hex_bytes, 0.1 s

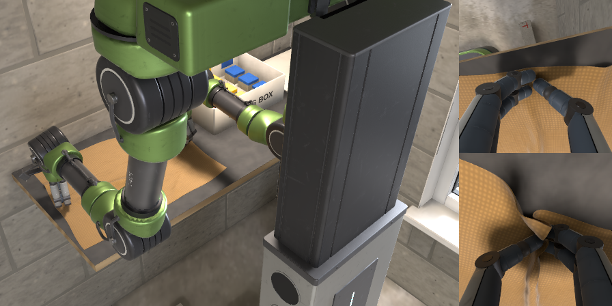R -136 1009 1310, 1 100 0, 87 -1 -50, 0, tips 0 1 138, 12 11 144, -12 12 145. L -425 1006 1049, 0 100 -1, -42 1 91, 0, tips 0 6 146, 12 -9 147, -12 -11 147. Base. Camera 1025, 1 63 78, 100 -1 0

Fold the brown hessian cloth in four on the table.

8087FB80C800800800FFA80080E7FA800800800800800800800800800800800800FFF8007677AA8008877C480087E7CB800800800
